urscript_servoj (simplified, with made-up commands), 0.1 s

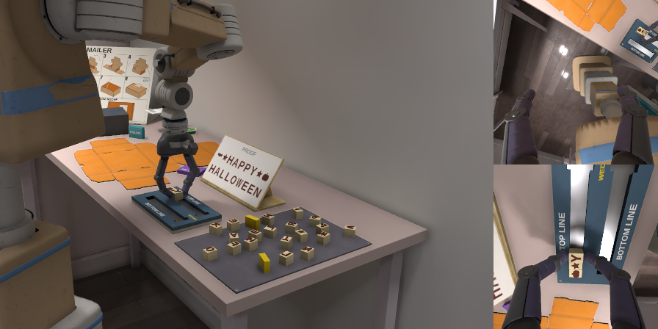R joints 81 8 -110 74 -67 -4 6, 402 -136 30, 0 0 -100, -87 49 0, 23, tips 0 -20 145, 0 20 146. L joints 134 31 -93 126 -83 41 -84, 282 204 368, 0 0 -100, 0 -100 0, 126, tips 0 75 146, 0 -74 147. Torso joints 567. Base. Camera -636 -821 515, 85 41 -32, 44 -90 1
right: servoj([1.4117, 0.1454, -1.9248, 1.2963, -1.1623, -0.0665, 0.1053])
right: rq_move(209)
right: set_thumb([0.000, -0.020, 0.145])
right: set_index([0.000, 0.020, 0.146])
left: servoj([2.3373, 0.5472, -1.6283, 2.1935, -1.4543, 0.7197, -1.4687])
left: rq_move(0)
left: set_thumb([0.000, 0.075, 0.146])
left: set_index([0.000, -0.074, 0.147])
set_torso([0.567])
set_base([0.000, 0.000, 0.0000])

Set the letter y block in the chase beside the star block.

right: servoj([1.4435, 0.1707, -1.9042, 1.3487, -1.1934, -0.0601, 0.1277])
right: rq_move(185)
right: set_thumb([0.000, -0.025, 0.146])
right: set_index([0.000, 0.026, 0.146])
left: servoj([2.3378, 0.5475, -1.6276, 2.1946, -1.4541, 0.7201, -1.4675])
set_base([0.000, 0.000, -0.0001])
